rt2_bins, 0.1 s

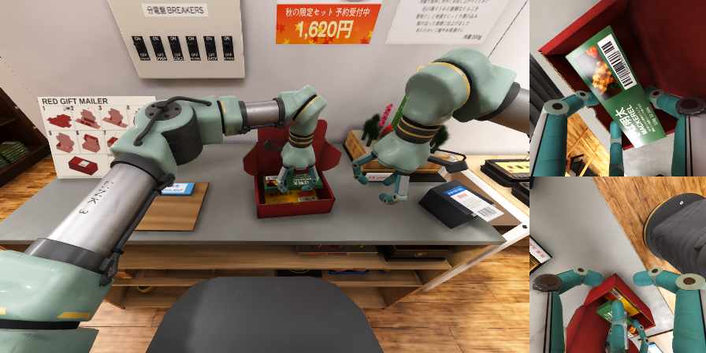R 423 -275 174, 4 1 -100, -44 90 -1, 46, tips 0 -31 133, 27 16 133, -27 16 133. L 520 -92 95, 0 0 -100, 100 10 0, 62, tips 0 48 146, 28 -20 145, -28 -20 145. Base. Head 0 42. Camera 110 -3 498, 74 0 -67, 0 -100 0

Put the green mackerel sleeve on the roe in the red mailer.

0 128 128 128 128 128 128 171 128 128 128 128 128 128 128 128 128 128 128 119 128 128 128 170 128 128 128 128 128 128 128 128 128 128 128 128 128 128
